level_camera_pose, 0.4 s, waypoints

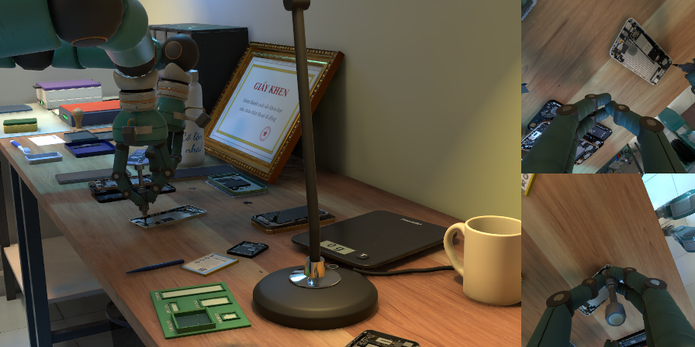R -203 328 1166, 1 100 0, -100 1 2, 4, tips 0 -10 144, 12 9 146, -12 11 145. L -202 335 1324, -20 95 -24, -33 -29 -90, 0, tips 0 4 144, 12 -4 146, -12 -5 146. Base. Camera 391, -1 25 97, 100 2 0
R449582542501600500400501502004t500500500i500500500m500500500 L449584581480595476467471410000t500500500i500500500m500500500 B500500500

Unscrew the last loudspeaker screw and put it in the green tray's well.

R450583542501600500412501453000t500520490i500485494m500482492 L450584581t500499500i500502500m500501500 B501500500
